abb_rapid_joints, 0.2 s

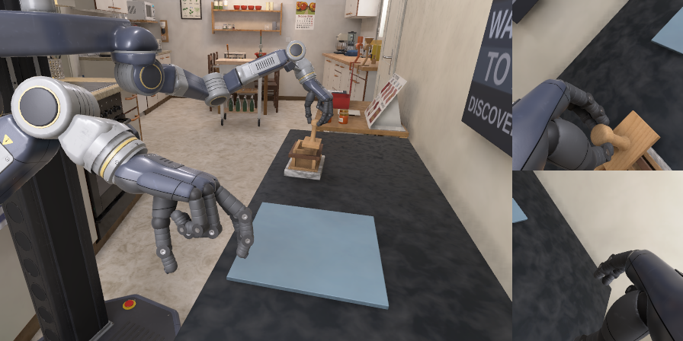R joints 50 57 -55 109 39 -79 2, 561 -219 229, 36 -15 -92, 86 44 27, 76, tips 15 1 125, 23 92 125, 7 92 125, -10 41 65, -21 39 59. L joints 75 78 -53 57 78 -85 -30, 486 579 207, -7 -5 -100, -99 9 6, 19, tips 15 -28 124, 24 -61 125, 6 -63 125, -10 -42 56, -22 -42 51. Torso joints 489. Camera 751 -496 477, -38 84 -39, 91 42 2
T_ROB_R: MoveAbsJ [49.5,56.9,-54.6,109.1,39.0,-78.9,1.7], vmax, fine, tool0;
T_ROB_R: g_MoveTo 76.2;
T_ROB_R: Set_thumb [14.6,1.0,124.6];
T_ROB_R: Set_index [23.4,92.3,125.3];
T_ROB_R: Set_middle [6.7,92.1,125.3];
T_ROB_R: Set_ring [-10.1,40.6,65.4];
T_ROB_R: Set_little [-21.3,38.5,59.0];
T_ROB_L: MoveAbsJ [75.3,78.1,-52.6,57.0,77.7,-85.4,-29.6], vmax, fine, tool0;
T_ROB_L: g_MoveTo 19.3;
T_ROB_L: Set_thumb [15.3,-27.6,124.2];
T_ROB_L: Set_index [24.2,-61.2,125.1];
T_ROB_L: Set_middle [6.3,-62.6,124.9];
T_ROB_L: Set_ring [-9.9,-42.0,56.0];
T_ROB_L: Set_little [-21.8,-41.9,50.7];
Set_torso [489.1];

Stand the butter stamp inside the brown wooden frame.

T_ROB_R: MoveAbsJ [49.5,56.9,-54.6,109.0,39.0,-78.9,1.7], vmax, fine, tool0;
T_ROB_R: Set_thumb [14.8,1.0,124.6];
T_ROB_R: Set_index [23.3,92.1,125.3];
T_ROB_R: Set_middle [6.7,92.3,125.3];
T_ROB_R: Set_ring [-10.1,40.7,64.9];
T_ROB_R: Set_little [-21.0,38.5,59.0];
T_ROB_L: MoveAbsJ [75.5,81.7,-50.8,45.6,79.5,-87.5,-39.1], vmax, fine, tool0;
T_ROB_L: g_MoveTo 4.5;
T_ROB_L: Set_thumb [17.3,-47.6,118.2];
T_ROB_L: Set_index [22.4,-51.9,122.1];
T_ROB_L: Set_middle [6.2,-52.8,120.9];
T_ROB_L: Set_ring [-10.4,-41.5,56.7];
T_ROB_L: Set_little [-21.5,-41.9,50.5];
